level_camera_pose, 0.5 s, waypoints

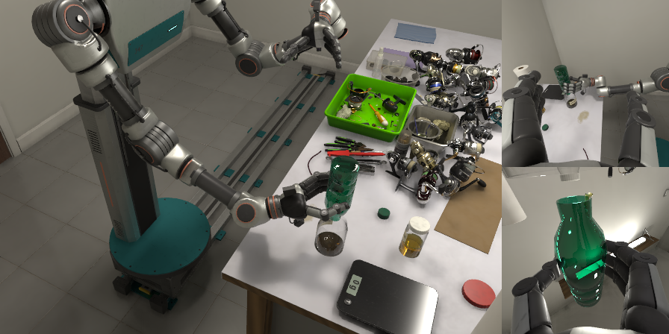R 231 753 768, 96 -27 4, -4 -2 100, 57, tips 0 -42 145, 23 32 146, 0 33 146, -23 34 146. L 175 550 1091, -24 21 -95, -94 19 28, 126, tips 0 76 145, 23 -74 147, 0 -74 147, -23 -74 147. Camera 953, 1 66 75, 100 -2 0
R558688442596473504496498600057t500500500i500500500m500500500r500500500 L544637523476521405406519528126t500500500i500500500m500500500r500500500

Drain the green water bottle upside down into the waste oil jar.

R558688442596473504496498600042t500521497i500489498m500488498r500488498
